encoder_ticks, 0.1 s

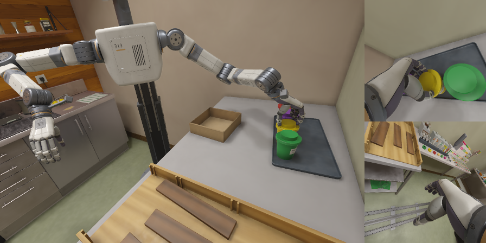R joints 99 86 -125 129 44 -40 49, 430 -319 164, 1 0 -100, 97 26 1, 91, tips 15 -6 125, 21 100 126, 4 99 126, -13 100 122, -28 99 105. L joints 3 51 8 90 15 -88 73, 450 634 113, 0 0 -100, -18 -98 0, 55, tips 14 -10 124, 21 -80 126, 4 -80 125, -12 -73 122, -27 -76 109. Torso joints 780. Base. Camera 1010 143 512, -88 5 -48, 13 98 -13
3174,3022,623,3519,2545,1587,2609,91,15,-6,125,21,100,126,4,99,126,-13,100,122,-28,99,105,2082,2631,2134,3071,2219,1047,2875,55,14,-10,124,21,-80,126,4,-80,125,-12,-73,122,-27,-76,109,780,0,0,2048

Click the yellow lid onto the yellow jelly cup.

3174,3023,623,3519,2545,1588,2608,90,15,-6,125,21,100,126,4,99,126,-13,100,122,-28,100,105,2089,2649,2152,3100,2237,1006,2862,62,14,-6,124,21,-85,126,4,-85,125,-12,-78,122,-27,-81,109,780,0,0,2048
